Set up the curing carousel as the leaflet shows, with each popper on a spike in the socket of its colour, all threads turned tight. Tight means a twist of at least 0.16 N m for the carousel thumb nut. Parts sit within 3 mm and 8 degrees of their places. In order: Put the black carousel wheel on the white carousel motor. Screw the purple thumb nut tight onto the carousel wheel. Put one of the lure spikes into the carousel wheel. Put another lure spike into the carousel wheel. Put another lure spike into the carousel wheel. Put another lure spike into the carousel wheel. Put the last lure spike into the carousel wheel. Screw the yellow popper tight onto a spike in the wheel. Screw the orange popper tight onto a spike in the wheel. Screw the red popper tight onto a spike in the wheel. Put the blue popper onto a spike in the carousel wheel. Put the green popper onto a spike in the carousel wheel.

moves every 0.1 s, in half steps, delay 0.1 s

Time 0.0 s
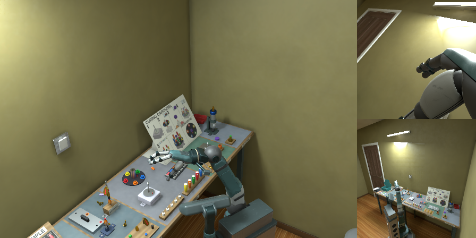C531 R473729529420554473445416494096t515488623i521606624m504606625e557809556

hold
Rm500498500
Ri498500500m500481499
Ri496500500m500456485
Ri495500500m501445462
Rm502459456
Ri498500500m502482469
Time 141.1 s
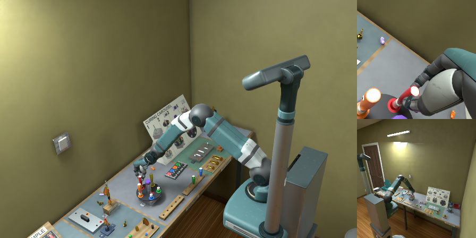C531 R437802605495600494420500561005t516533625i515563626m507544569e517686562

R499500497517472490500
R498500496517472490500
R498500496518470491500
R498500496520470492500
R499500494519472494500
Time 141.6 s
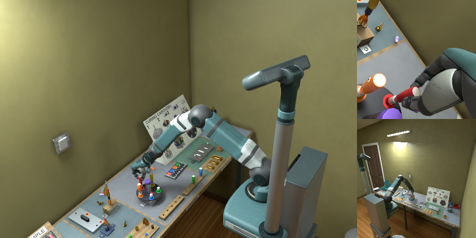C531 R437802604504599511407500536005t516533625i515563626m507544569e516686561

R501500496521472495500
R501500496522472496500
R501500496522472496500
R501502496522474496500
R502502497523474499500
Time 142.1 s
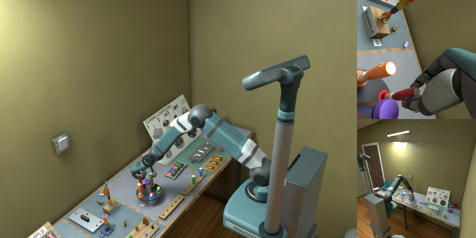C531 R437801604504595530401500513005t516533625i515563626m507543569e516685559

R502502497524476500500
R503502495524476500500
R501502496519482501500
R501500498509492501500
R500500500
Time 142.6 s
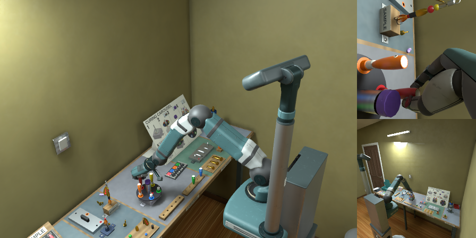C531 R437802604496587550400500491005t516533625i515563626m507543569e516685558

hold
Rt499505498
hold
hold
Rt500502500i500498500
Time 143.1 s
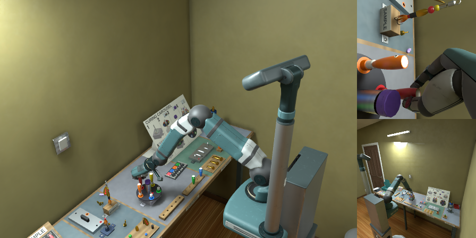C531 R437802604495586550400500490005t515533625i515563626m507543569e516685558

R500498500t501500500i500501500
Rt501497501i500503500
Rt501495500i500504500
R501498503488510499500t500491499i500507499m500500502
R499498504474524499500t500494499i500503499
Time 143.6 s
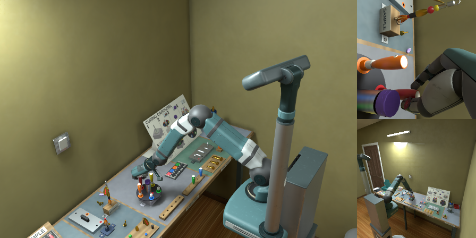C531 R437801604496587549400500491011t516530625i515566626m507543569e516684558

R498498506468532500500
R498498506467534502500m499500502
R498498506471536504500m499500502
R498498506471538507500m500500502
R501500506473538508500m500500502
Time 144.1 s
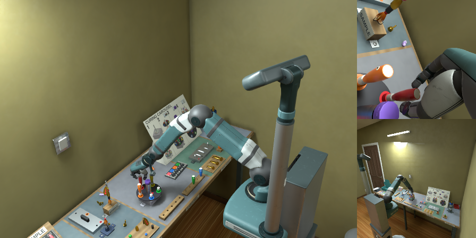C531 R437801604505597525402500519016t515525624i515569625m506543572e516685560

R501500506474538509500m500500502
R502500504475538512500
R504498505477540513500
R504498505475540515500
R504500505477538516500
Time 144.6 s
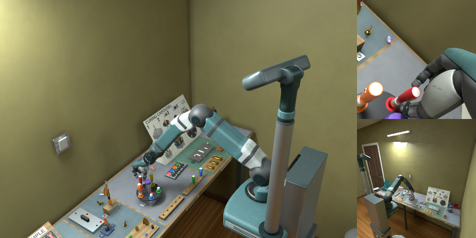C531 R437801604498600497417500556016t515525624i515569625m506543574e517685561

R505502503479538520500
R505502503481538521500
R506502502480536522500
R506502502481536524500
R506504502484534528500
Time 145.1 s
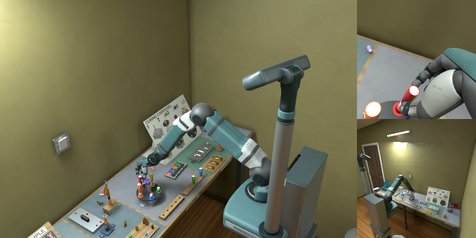C531 R438802604474595482442500582016t515525624i515569625m506543574e518685562

R507504500484532530500
R507502500488522521500
R503500502496510509500
hold
R500502500500500500500
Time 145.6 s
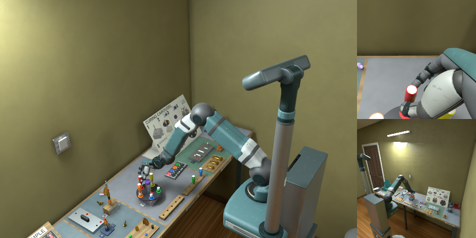C531 R438802605454586480460500592016t515525624i515569625m506543574e518685563

Rt500502500i500499500
Rt500505500i500496500
hold
Rt500504500i500496500
Rt500504500i500496500
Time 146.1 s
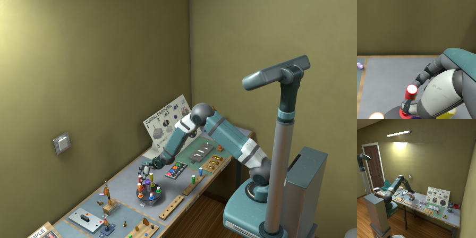C531 R438802605454586480460500592011t516529624i516566625m506543574e518685563

Ri500496500
Rt500504500i500496500
Rt499500500i500499500
Rt500503499i500497499m500500499
R497498501503492492500m500500497
R497498501510482482500t500505499i500496499
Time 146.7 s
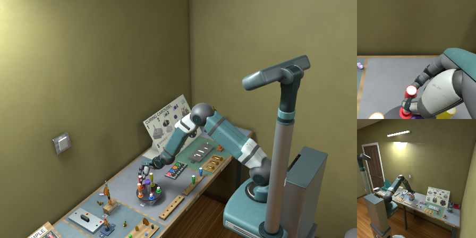C531 R438802605454586480460500592007t515532625i516563626m506543574e518685563

R496498499513476477500m500500497
R496498499513474477500t500504499m500500497
R496498499512474479500
R496498499514472480500
R497498498515472481500
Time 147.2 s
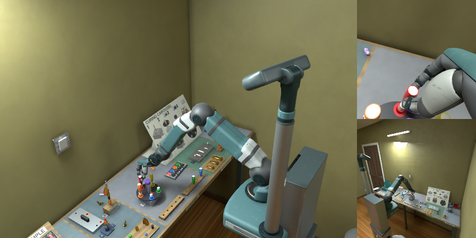C531 R438802605475595482442500581006t515532624i515562625m506543569e518685563

R497498498516472484500
R495500497516470484500
R495500497517470485500
R497498498516470487500
R497498498518470488500
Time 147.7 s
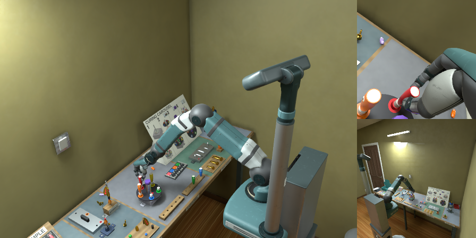C531 R437802604493599492423500564006t515532624i515562625m506543569e517686562

R498500496517470490500
R498500496518472491500
R499500497520470492500
R501500496520470492500
R499500494520472492500
